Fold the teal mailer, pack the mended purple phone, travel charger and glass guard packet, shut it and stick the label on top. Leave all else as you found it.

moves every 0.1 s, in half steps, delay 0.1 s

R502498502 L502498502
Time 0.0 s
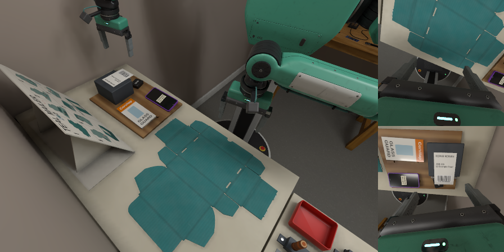C550 R434600433500600500410500543110e461491504 L544607350499600500410500543110e633560321

B499505496
B498516486
L506498501 B496531473
B495545461
B494555453
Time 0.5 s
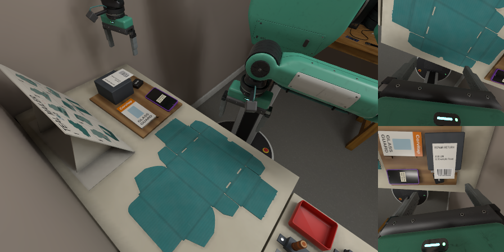C550 R440601439500600500412500548110e469491507 L546607351500600500412500548110e634560318

B494559450
R502498500 B494556453
B495548458
B496535469
B498520482
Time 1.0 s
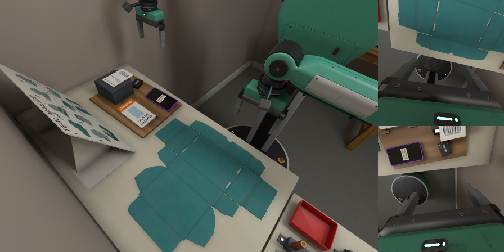C550 R466600456499600501421499561110e505491519 L557607352499600500421499561110e636560305

hold
hold
hold
hold
hold
